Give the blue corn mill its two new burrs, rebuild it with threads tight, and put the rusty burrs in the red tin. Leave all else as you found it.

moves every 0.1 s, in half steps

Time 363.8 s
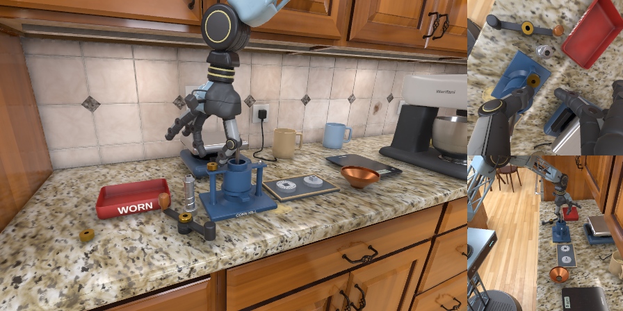C518 R482547390486599510419483557038t500467677i530622658m500528678r470622659e579416340

R469502521500512500500
R465500508500512500500t500505499
R461502492501514502500t500504499
R470502478501514502500
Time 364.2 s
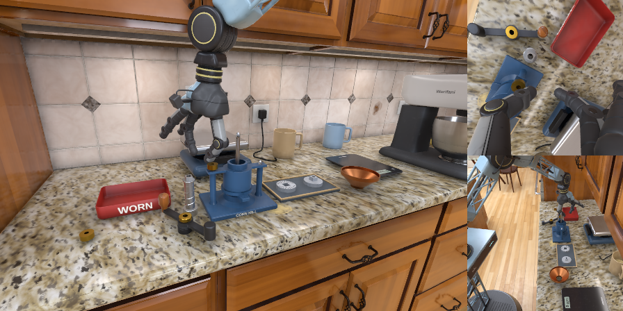C518 R476547392487599511424483563033t500471676i530623658m500528678r470623659e574420340

R482500470500512500500i500501500
R496498468500512500500t500499500
R506500468500512500500t500498501
R520500472502512499500t500496501
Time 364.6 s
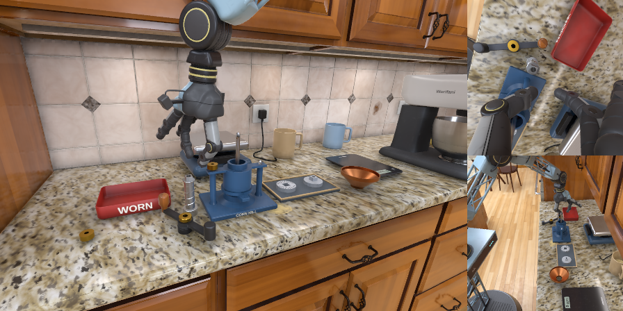C518 R474547385488599512431483570030t500474675i530624658m500528678r470623659e572418336

R531500479500512500500
R539500491500512500500t500493502
R544502506499512498500t500492502
R540504520499512498500t500492502
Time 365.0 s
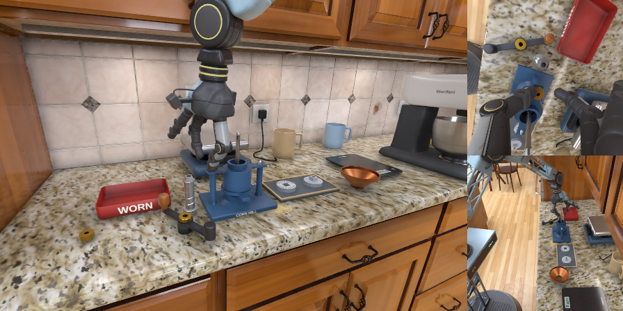C518 R481546383489599513437483576034t500471676i530624658m500528678r470623659e575414332

R531504530500512500500
R519504538500512500500t500496501
R508504542500512500500
R492504539502512499500t500501500
